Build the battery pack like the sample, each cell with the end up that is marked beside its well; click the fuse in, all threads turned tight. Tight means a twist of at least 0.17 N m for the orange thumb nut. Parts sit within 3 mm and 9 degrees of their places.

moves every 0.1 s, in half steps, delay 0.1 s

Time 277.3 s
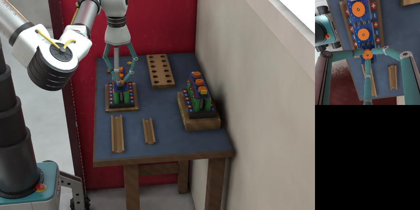C533 R465678558500600500570500429019t500484699i514508699m487509699e433619474

R496498501500590500500
hold
hold
R498496501
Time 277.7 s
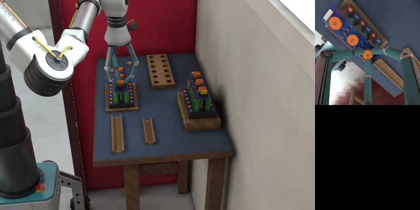C533 R465678558500600500537500407019t500484699i514508699m487509699e430623476

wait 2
R498494501501492498500t500504499i494499498m506496498
R498492501501478498500t500501500i500500501m501500500
R498492501501436498500t500499500i501500500m499500500
R498492501500396500500t500498500i501500500m499501500e526458480
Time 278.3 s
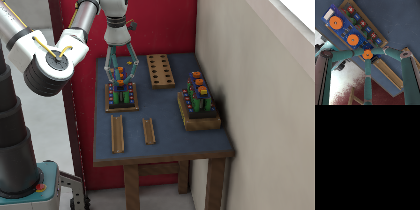C533 R465677558500600500545500411022t500483699i515509700m486510700e431622475

R499496502500366500500i502501499m499501499e531448477
R499498502500356500500t500497500i503502500m498502500
R500498500500354500500m498502500
R498498501500352500500t500498500m497501500
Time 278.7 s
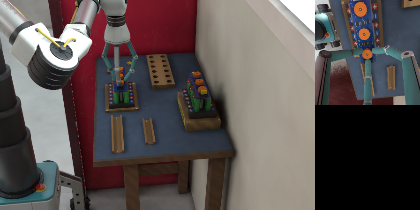C533 R465677558500600500594500467027t500480699i518510699m483511700e436613472

R498498501500352500500t500498500i501501500
R498498501500352500500e523454486
R498498501500352500500
R498498501500352500500m500499500
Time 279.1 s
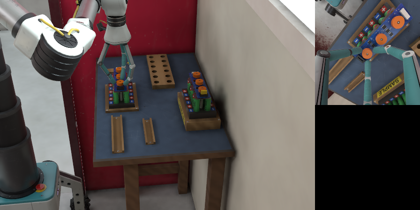C533 R465677558500600500586500552031t500478699i519511699m481512700e440606470

R498498501500352500500
R498496501500352500500
R498496501500352500500e517458492
R498498501501352498500
